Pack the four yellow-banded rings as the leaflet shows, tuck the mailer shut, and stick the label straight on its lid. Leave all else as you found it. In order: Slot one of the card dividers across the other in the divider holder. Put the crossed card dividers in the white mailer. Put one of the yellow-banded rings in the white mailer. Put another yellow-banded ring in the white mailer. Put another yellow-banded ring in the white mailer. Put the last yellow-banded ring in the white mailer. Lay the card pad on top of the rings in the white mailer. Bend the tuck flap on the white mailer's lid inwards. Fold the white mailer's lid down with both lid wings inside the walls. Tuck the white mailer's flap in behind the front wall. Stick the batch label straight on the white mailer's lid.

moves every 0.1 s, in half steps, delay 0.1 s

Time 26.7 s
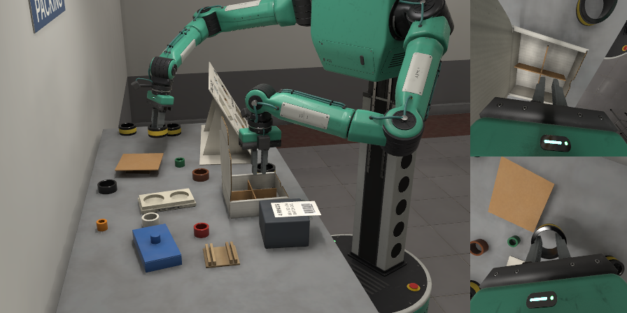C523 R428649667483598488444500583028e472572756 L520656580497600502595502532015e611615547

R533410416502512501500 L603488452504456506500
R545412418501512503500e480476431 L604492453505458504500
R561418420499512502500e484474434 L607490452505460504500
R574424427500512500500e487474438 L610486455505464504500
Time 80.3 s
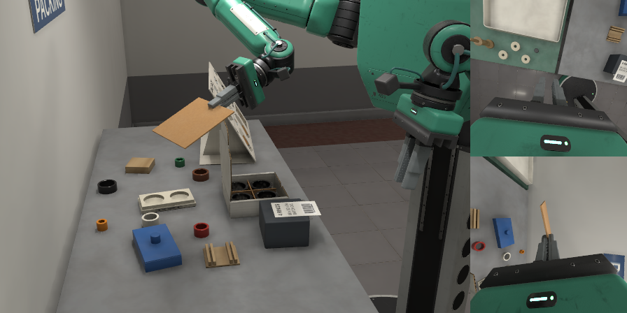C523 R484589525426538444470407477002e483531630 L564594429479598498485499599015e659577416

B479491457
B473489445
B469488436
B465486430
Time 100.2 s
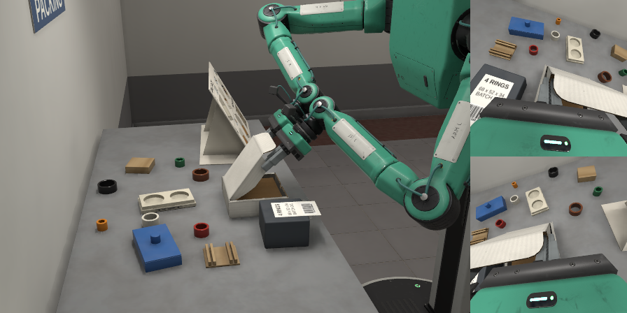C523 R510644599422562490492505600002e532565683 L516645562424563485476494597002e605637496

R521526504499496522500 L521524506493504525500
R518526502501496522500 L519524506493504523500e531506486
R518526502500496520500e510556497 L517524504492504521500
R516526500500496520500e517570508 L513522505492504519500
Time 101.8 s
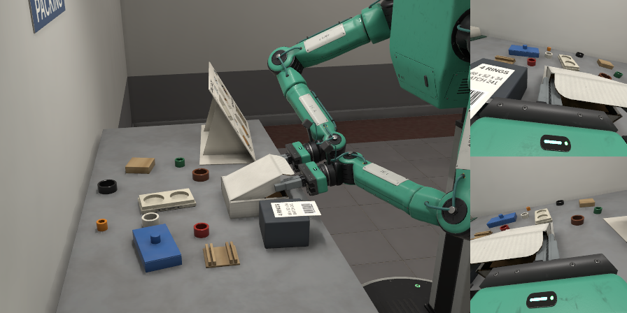C523 R517657600403518485484499599002e541600683 L524659562403518484484501599002e622642491

hold
R504502498
Re509514511
Re528536531
R504504498e541552541
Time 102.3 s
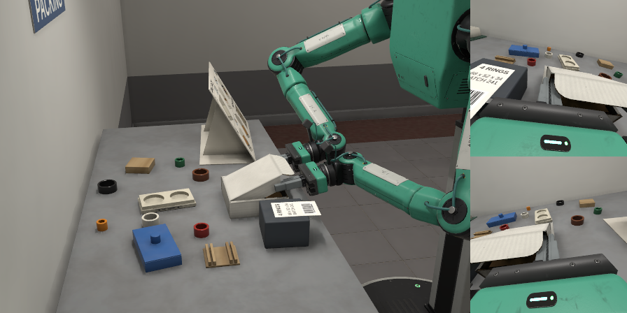C523 R517657600403518485484499599002e542601684 L524659562403518484484501599002e622642491

Re549556542
Re553556540
R505502495e555554536
Re556554530
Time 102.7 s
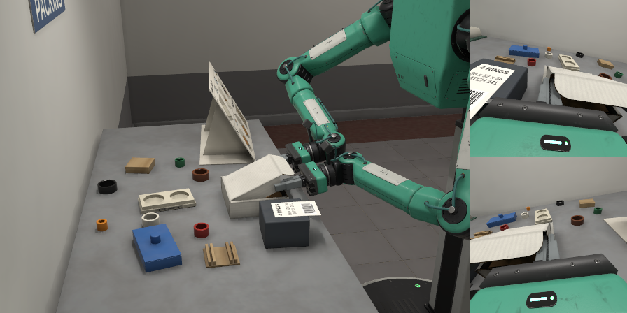C523 R517657601403518485484499599002e555615694 L524659562403518484484501599002e622641491

R505502495500498498500e560554527
Re563552523
Re565550518
Re548538510
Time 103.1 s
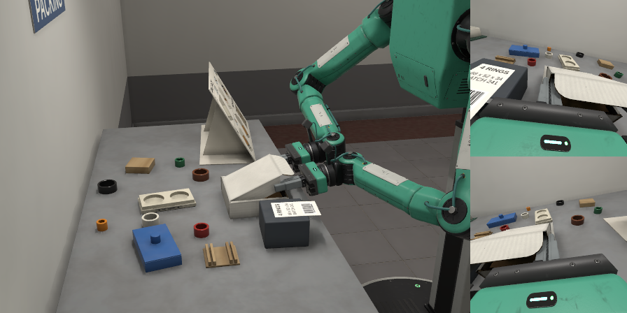C523 R517658601403518485485499599002e564623698 L524659562403518484484501599002e622641491

hold
hold
hold
R505502495502498498514 L500498504
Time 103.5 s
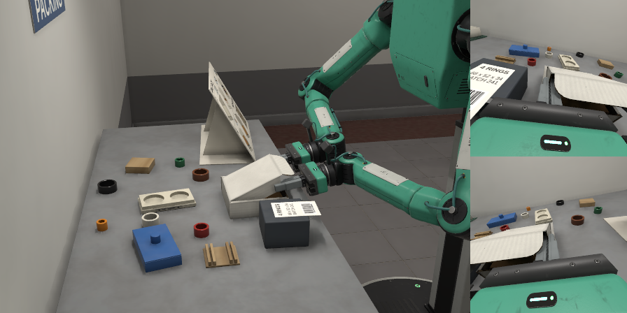C523 R517658601403518485485499599002e570628700 L524659562403518484484501599002e622642491

R508502497 L502498502500500500500
R522498501
R537492510
R552490512
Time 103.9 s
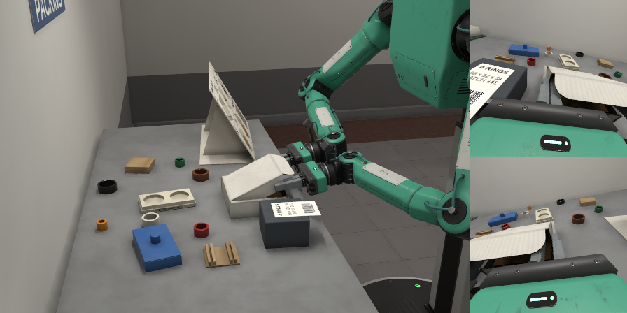C523 R519658600403519485484499599016e571629700 L524659563403519484484501599002e622642491

R560488517
R559488525e519500524
R548482532502496498500
R520456536507482489500
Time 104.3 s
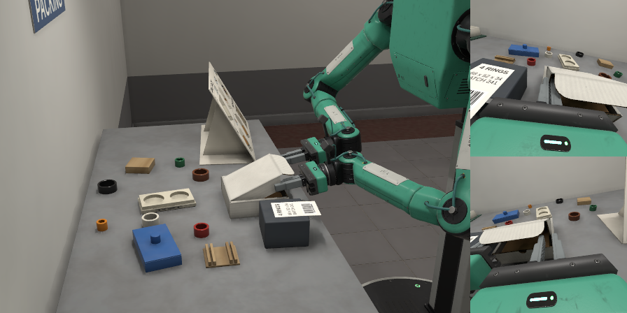C523 R531655604403519484484499599016e576630704 L524659563403519484484501599002e622642491

R496428531511468476521
R472424503514456468500e447386577
R461436475516448466530e432376551
R454454453518446464500
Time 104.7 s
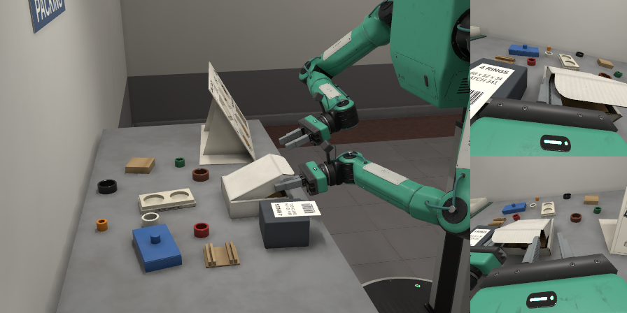C523 R531643609413535467463496593037e571614719 L524659563403519484484501599002e622641491

R451470445518446462519
R451482443516448464500
R453490445516450464517
R460498452514454468500e428386454
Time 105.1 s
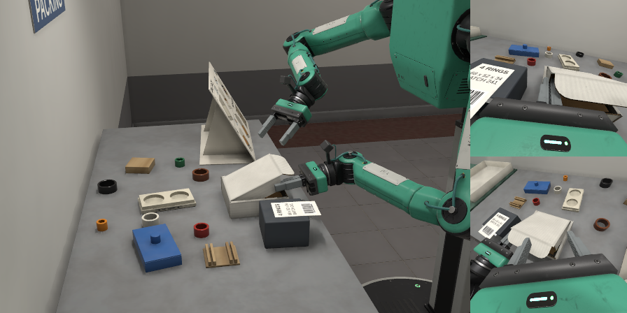C523 R521637598443560444430500571077e556591721 L524659563403519484484501599002e622642491

R465502460513462472500e437398449
R468506466511466474506e447410444
R468508468511466476500e454434437
R466512470511466476500e467482442
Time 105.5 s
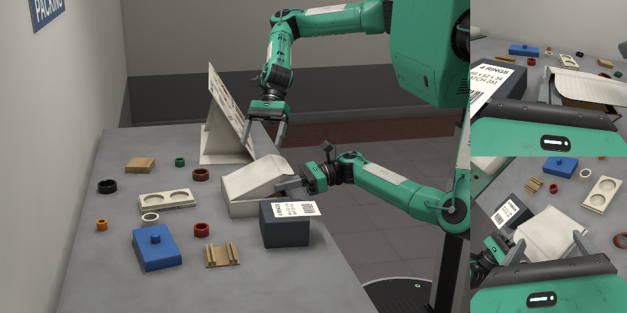C523 R513638589476575438413511548100e543570711 L524659563403519484484501599002e622642491

R470516469511466474500e477534442
R470522467513462472500e477556426
R465530464514454468500
R463536464514450466500
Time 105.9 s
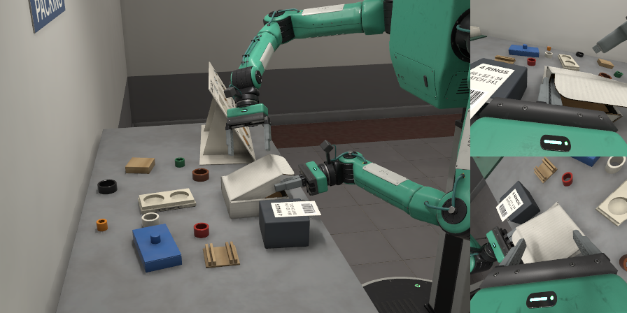C523 R505642583505582442407525527100e537572698 L524659563403519484484501599002e622642491

R466536470514454468500
R469536478513458472500
R474530483512466478500
R478528488510474483500
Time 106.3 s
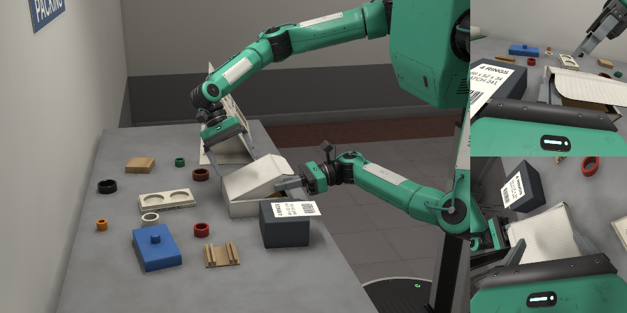C523 R496651576546579461413549495100e532583661 L524659563403519484484501599002e622642491

R481522492508480487500
R492514497505488493500
hold
hold
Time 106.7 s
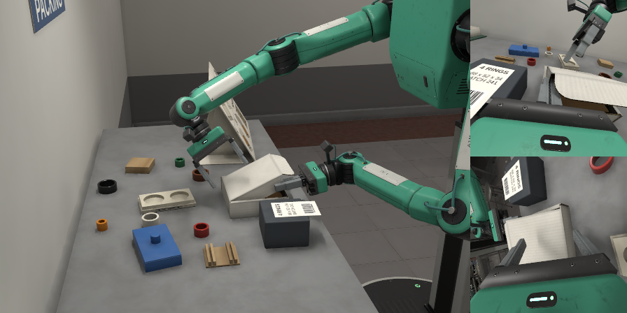C523 R494655574558576470419557487100e534585644 L524659562403519484484501599002e622642491

hold
R500498504
hold
hold
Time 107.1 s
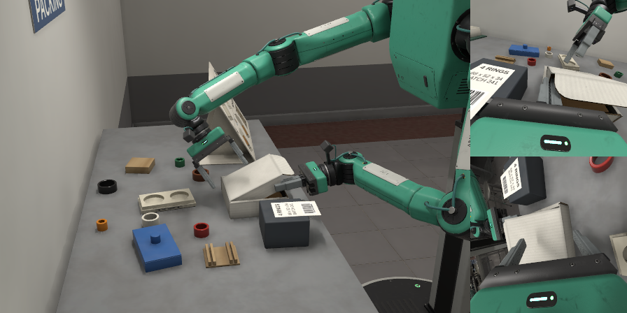C523 R493655575557577471418556487100e534585644 L524659562403519484484501599002e622642491

L500498502
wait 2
Le485492496
L500498504e462480486
Le445468480
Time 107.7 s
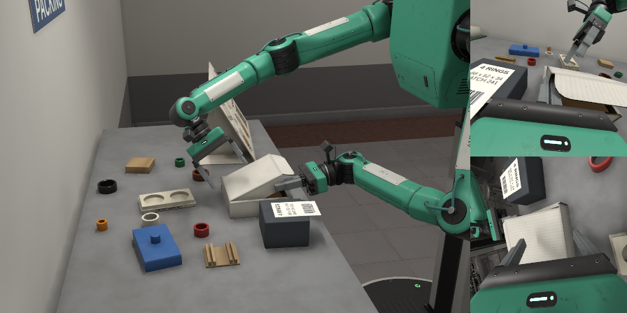C523 R493655575557577471418556487100e534585643 L524659562403519484484501599002e621641490

Le441464479
Le441462481
L502500500e442460485
Le446462488
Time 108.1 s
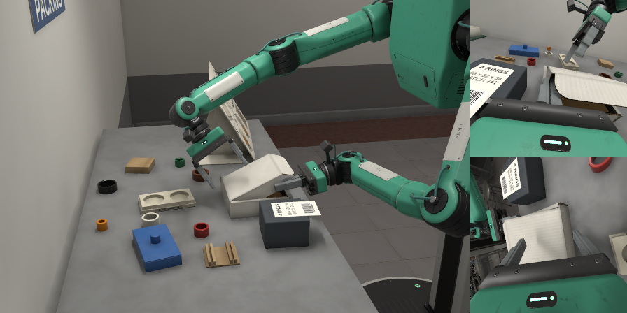C523 R493655575557577471418556487100e534585644 L524659563403519484484501599002e610634486

hold
hold
hold
R517508508500500502500 L500498500500500500500
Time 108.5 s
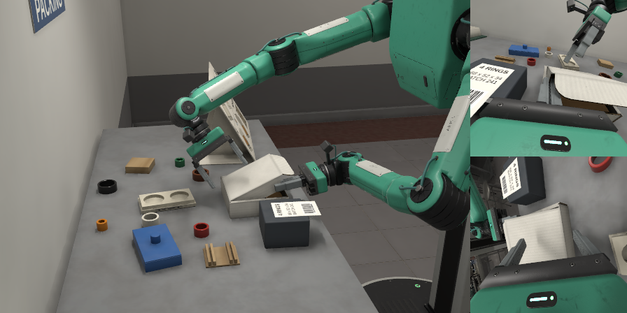C523 R493655575557577471418556487100e534585644 L524659563403518484484501599002e603629485

R528520515500500504500 L500498500500500500515
R528522515498502504500 L500498502500500500514
R521514508498502504500 L503498506500502498500
R517508504498500504500 L519496508
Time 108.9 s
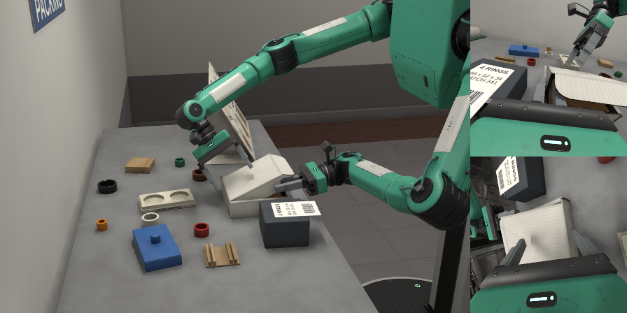C523 R497658577555578470417554488100e534587652 L524659563403518484484501599016e603629485

R512506503498500504500 L539492507e506502497
Re498496502 L555488507e512504497
R506500503500500502500 L561486505e519506494
R504498502 L562488497e527506487
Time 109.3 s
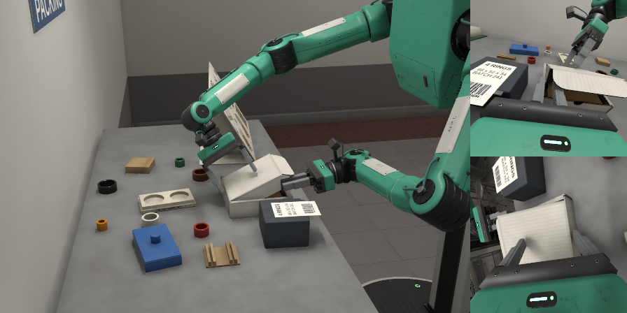C523 R499660577553579470415552488100e533587656 L531658564403519485485501599016e605630484

L559486489500498496500e526500481
R506498501 L553474492503498475500e514492480
L543460505508500453509e495488489
L523454523511500440500e467492512
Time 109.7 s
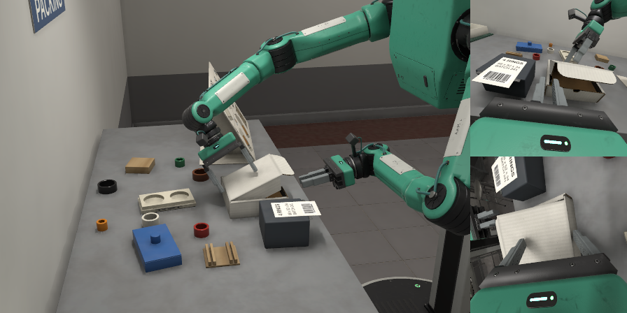C523 R500660577552580470415551488100e533586657 L543655562405527485485502599016e610630480

L505458540511500438510e445498541
L486464554509500439500e429502565
L473472562509500439505e423502580
L461484563511500438500e426500588
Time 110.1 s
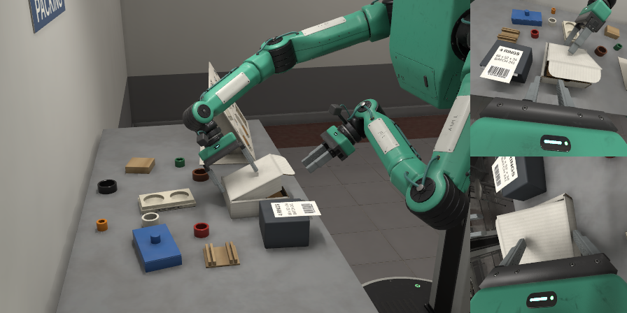C523 R500660577552580470415551488100e533586657 L545646570426566488485501599035e600629487

R504498502 L457496562511500440500e434498589
L462504551508500449500e449498575
L472510538507500461500e465496557
L486506520505500477500
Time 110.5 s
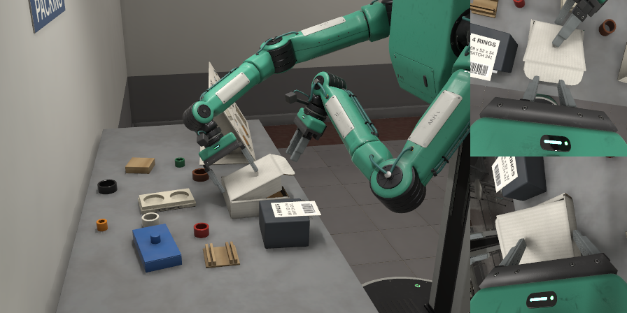C523 R500660577552580470415551488100e533586657 L535645583463593494485501599040e585629508

L497500506
hold
hold
hold
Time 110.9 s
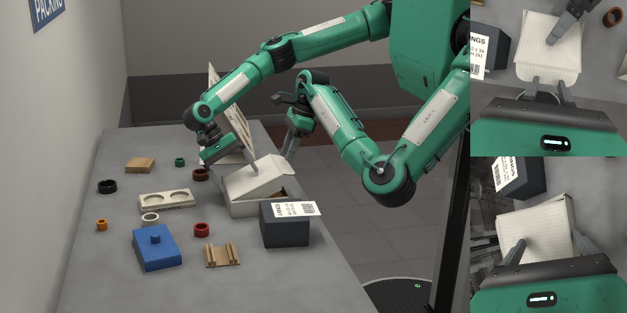C523 R500660577552580470415551488100e533586657 L534646585470595496485500599040e585629509

L502518496
L499534492500498500500
L495538493
L491530495
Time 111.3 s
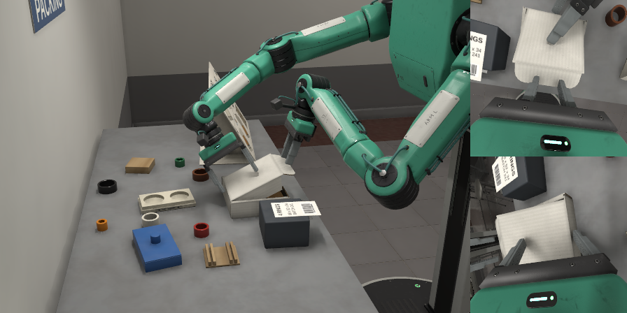C523 R500660577552580470415551488100e533586657 L534650584470595495485500599040e586630508

L492526497
L492528497
L496528498
L500530500
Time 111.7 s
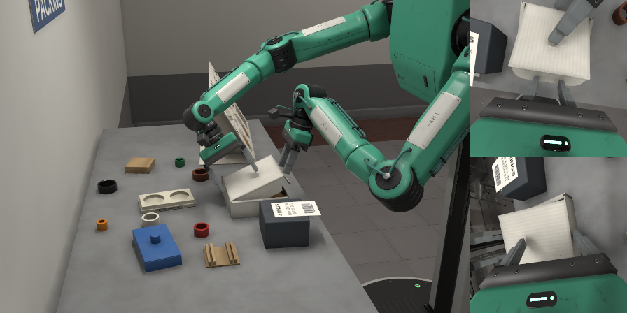C523 R500660577552580470415551488100e533586657 L532656583470595495485500599040e588631507

L504530500
L504528500
R504502500499500506500 L500522500
R506506501498500514500 L494516499
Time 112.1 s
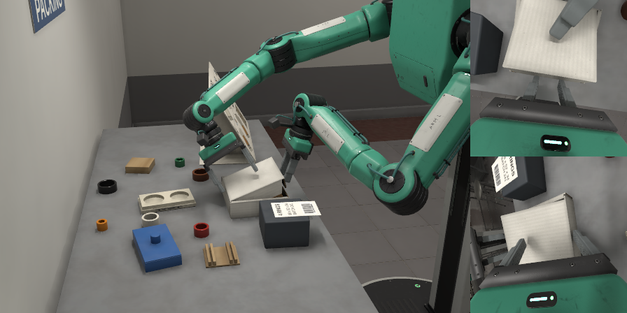C523 R500660577552580470415551488100e533586657 L532663583470595495484500599040e591633507

R508506501498500518500 L494510499
R508504503498500516500 L498506500
R508506501496500517500 L500504500
R508510501498498516500 L500502500
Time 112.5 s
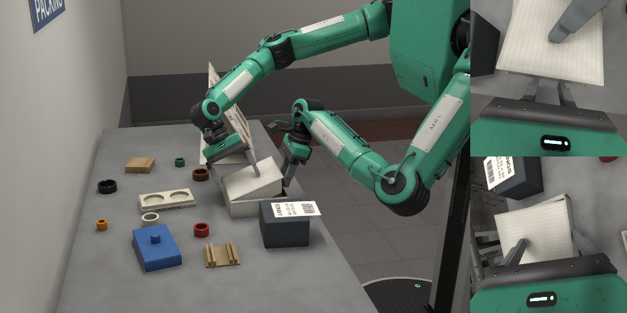C523 R500661577542585468409540487099e533585664 L532666583470595495484500599040e592634507

R510510503498500514500
R510512503499500510500 L500496500
R508512501499498510500 L506494501
R508512501499498510500 L512492503
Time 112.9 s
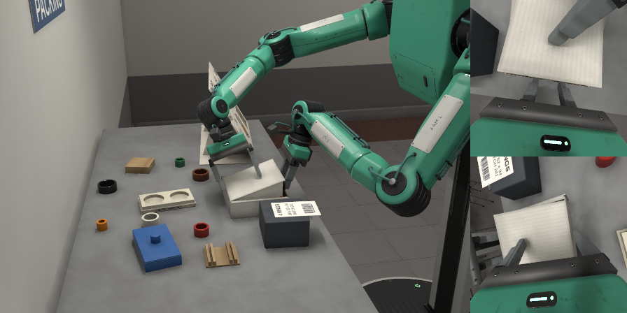C523 R501661577534588467406531486100e533584669 L532667583470595495484500599040e592634507

R506512501499500510500 L521486504e500498496
R506510501497500510500 L531484504
R506514501497500512500 L535484504
R508516501500500514500 L531486504
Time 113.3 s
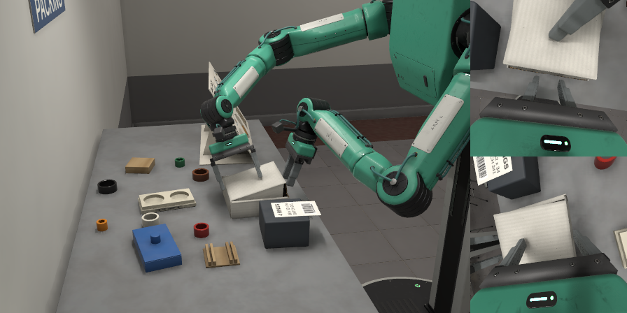C523 R501661577529589465404526486100e533583671 L537664584469595495484500599040e593634506

L518490502
hold
R506520501
hold
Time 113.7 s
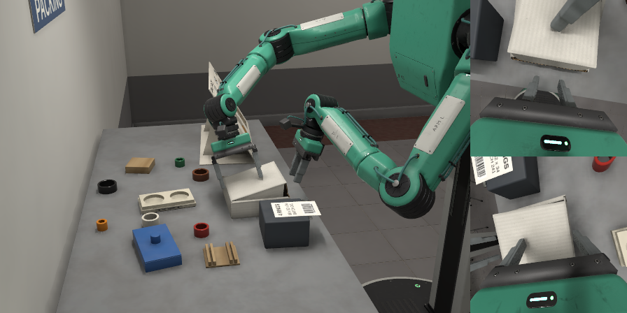C523 R501661577526590465404523486100e533582672 L540663584469595495484500599040e594635506

hold
R504516502502498500500
R504512502503498492500e499508478
R502510500503500490500e502504480
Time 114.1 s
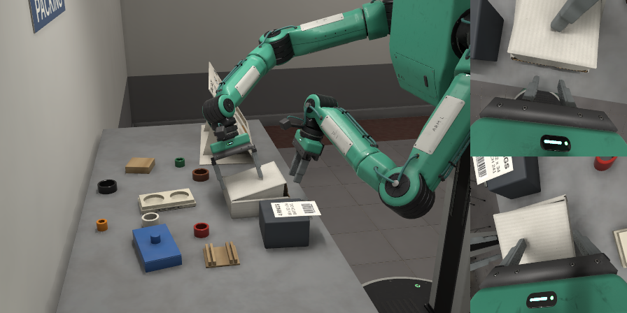C523 R501662577530589466405527486100e533583671 L540663584469595495484500599040e594635506

R500500500501500494500e500504484
hold
hold
R502500502499500506500
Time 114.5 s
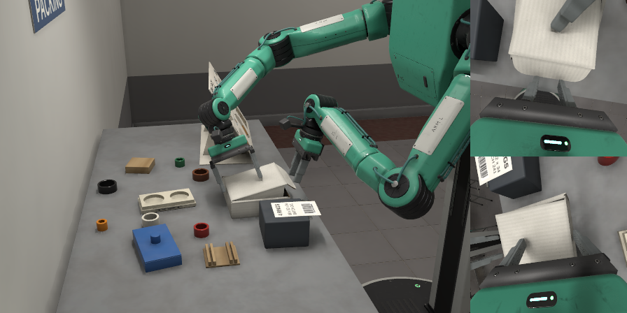C523 R501663577534588467406531486100e533584668 L540663584470595495484500599040e594635506

R502502502499500508500
R504504502498500514500
R504508502498500518500
R504506500497500512500
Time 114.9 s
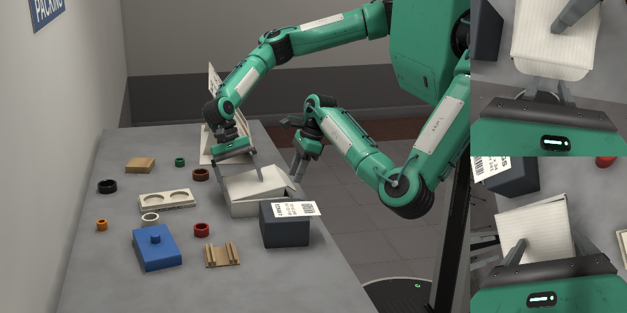C523 R502663577527590466404524486100e533583671 L540663584469595495484500599040e594635506

hold
hold
R504500498502500496500 L496480498
R504498498503500488500 L492462497
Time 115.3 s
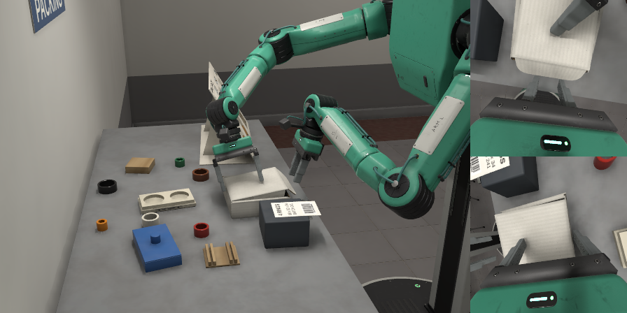C523 R502664577525591466403521486100e533583672 L540663584470595495484500599040e594635506

R502494496504500479500 L490454497
R498488498505500475500 L492456497
R498486498505500473500 L490458497
R498488498505500473500 L490462499
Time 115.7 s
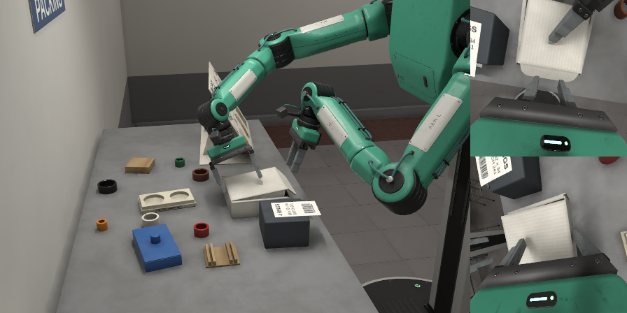C523 R501662577541586468409539487100e533585665 L537652583469595495484500599040e589632507

R498490498503500477500 L492468499e480484502
R498490498502500482500 L494474499
R500494500503500490500 L498484498
R502498500502500496500
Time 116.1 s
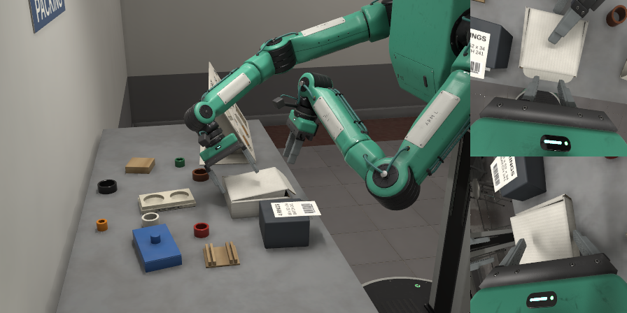C523 R500661577552580470415551487100e533587658 L535647583470595495484500599040e586630508

hold
hold
L516526502494498531500
L533550506489498560500
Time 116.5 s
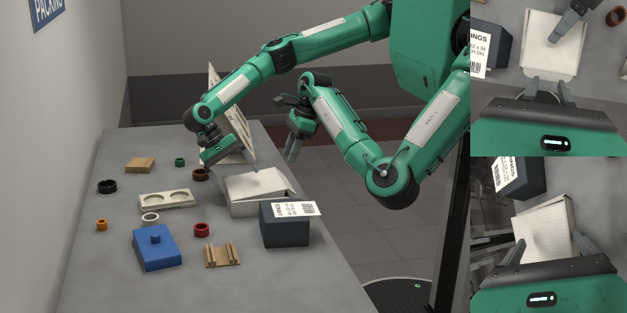C523 R500661577553579470415552487100e534587656 L536649583462592493484500599040e588631506

L543558507488500570500
R504496502 L539554505490502570500e553522471
R502498502 L527556505490502566500e544518481
L512560503490500564500e536518494
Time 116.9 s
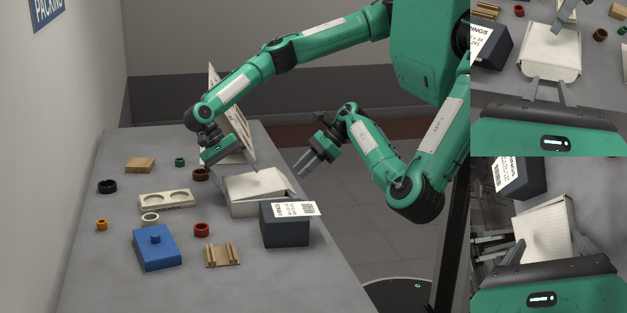C523 R500661577553580470415551487100e534587657 L543660584426566488484500599040e597635501

L502560502489500562500e529518505
L496554500491502556500e520516512
L482534498494502535500
L467514494
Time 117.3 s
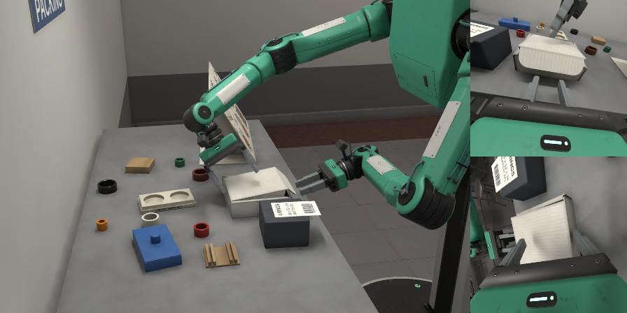C523 R500661577553580470415552487100e534587656 L543672585406530485484501599040e603639502

L459498493500500502500
L463490494
L477476497e481488494
L492462497e483486492
